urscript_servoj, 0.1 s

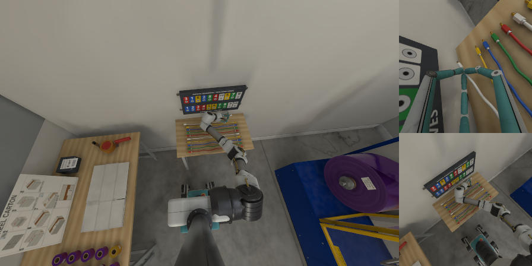R joints 43 15 -55 62 -9 -92 -79, 727 -332 59, 35 -71 -61, -28 54 -79, 4, tips 0 -12 200, 7 -1 196, -7 -1 196. Torso joints 432. Base. Camera 47 -10 1137, 44 -4 -90, -9 -100 0
servoj([0.7591, 0.2663, -0.9648, 1.0738, -0.1649, -1.6097, -1.3760])
rq_move(249)
set_thumb([0.000, -0.012, 0.200])
set_index([0.007, -0.001, 0.196])
set_middle([-0.007, -0.001, 0.196])
set_torso([0.432])
set_base([0.000, 0.000, 0.0000])

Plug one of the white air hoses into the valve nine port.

servoj([0.6887, 0.3806, -0.9594, 1.3223, -0.1276, -1.6599, -1.4701])
rq_move(241)
set_thumb([0.000, -0.009, 0.200])
set_index([-0.011, -0.006, 0.188])
set_middle([0.011, -0.006, 0.188])
set_torso([0.433])
set_base([0.000, 0.000, 0.0003])
